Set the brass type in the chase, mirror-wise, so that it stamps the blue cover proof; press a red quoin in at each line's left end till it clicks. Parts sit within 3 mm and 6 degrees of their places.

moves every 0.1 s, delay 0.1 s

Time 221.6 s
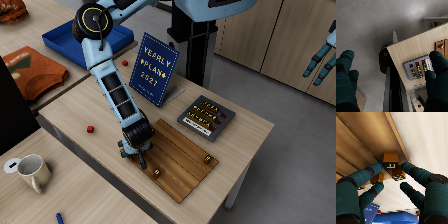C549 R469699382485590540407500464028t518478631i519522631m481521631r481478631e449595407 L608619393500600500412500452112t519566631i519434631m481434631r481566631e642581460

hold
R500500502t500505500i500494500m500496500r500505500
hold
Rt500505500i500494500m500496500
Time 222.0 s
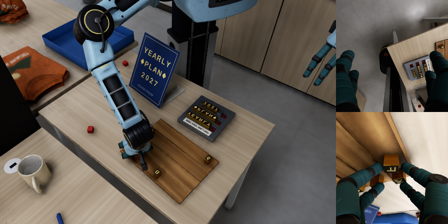C549 R469699382485591540407500464021t518482631i519519631m481519631r481481631e449595407 L608619393500600500412500452112t519566631i519434631m481434631r481566631e642581460

Rt500505500i500495500m500496500r500505500
Rt500500499i500499499m500496500
Rt500504498i500493497m500496498r500504498
Rt500510496i500484494m500489496r500511495
Rt500515494i500477490m500483492r500518491
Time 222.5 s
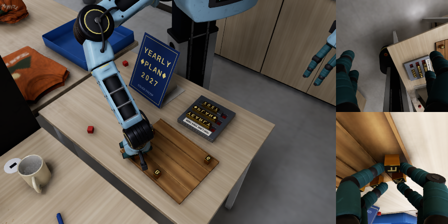C549 R469700382485591539407500464018t518483631i519517631m481515630r481486630e449595407 L608619393500600500412500452112t519566631i519434631m481434631r481566631e642581460

R501498501t500515494i500477490m500483492r500517492
R501497500500498500500t500511496i500484493m500494497r500505498
R501495500500494500500t500506498i500489496m500502501r500497501
R502495499500488500500
